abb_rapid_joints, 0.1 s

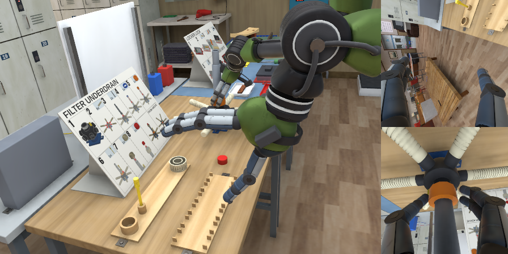R joints 36 -5 86 -33 -46 -91, 444 -497 119, 45 -4 -89, 15 99 3, 57, tips 0 -38 145, 12 37 146, -12 37 146. L joints 1 -40 141 0 -84 -1, 355 224 316, 83 1 -56, -56 0 -83, 126, tips 0 75 145, 12 -74 147, -12 -74 147. Torso joints 824. Base. Camera 257 630 590, 24 -86 -45, -97 -22 -10
T_ROB_R: MoveAbsJ [35.8,-5.0,86.4,-33.1,-46.4,-91.2], vmax, fine, tool0;
T_ROB_R: g_MoveTo 57.4;
T_ROB_R: Set_thumb [0.0,-37.8,145.0];
T_ROB_R: Set_index [11.5,36.7,146.4];
T_ROB_R: Set_middle [-11.5,36.7,146.4];
T_ROB_L: MoveAbsJ [1.0,-40.4,140.6,0.1,-84.2,-0.7], vmax, fine, tool0;
T_ROB_L: g_MoveTo 126.1;
T_ROB_L: Set_thumb [0.0,75.2,145.4];
T_ROB_L: Set_index [11.5,-74.0,146.6];
T_ROB_L: Set_middle [-11.5,-74.0,146.6];
Set_torso [823.9];
Set_base [0.0,0.0,0.0];

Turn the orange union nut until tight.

T_ROB_R: MoveAbsJ [44.0,-4.3,85.5,-4.4,-34.6,-133.7], vmax, fine, tool0;
T_ROB_R: g_MoveTo 58.2;
T_ROB_R: Set_thumb [0.0,-37.7,145.0];
T_ROB_R: Set_middle [-11.5,36.3,146.4];
T_ROB_L: Set_index [11.5,-74.1,146.5];
T_ROB_L: Set_middle [-11.5,-74.1,146.5];
